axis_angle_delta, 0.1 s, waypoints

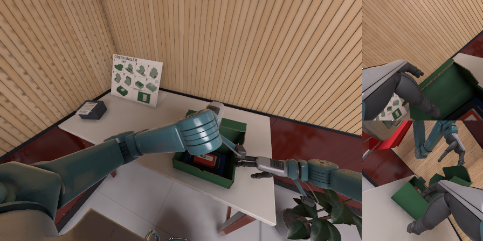R 472 -122 845, 7 50 -86, 0 87 50, 80, tips 15 -1 124, 21 94 125, 4 94 125. L 480 44 1042, 39 0 -92, -92 0 -39, 94, tips 15 9 124, 21 -98 127, 4 -102 125. Base. Head 22 44. Camera 144 30 1364, 67 27 -69, 37 -93 0

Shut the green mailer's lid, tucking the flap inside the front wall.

right position: -0.1 -0.2 -1.0; rotation: -0.96 0.08 -0.26 2.3; gripper: 6.5; thumb: 0.0 0.0 0.0; index: 0.0 -0.9 0.1; middle: 0.0 -0.6 0.0
left position: 0.9 -0.1 -0.3; rotation: -0.09 1.00 0.01 3.4; gripper: 9.4; thumb: 0.0 0.0 0.0; index: 0.0 -0.4 -0.1; middle: 0.0 0.0 0.0
base: 0.0 0.0 0.0
head: -0.1 0.0
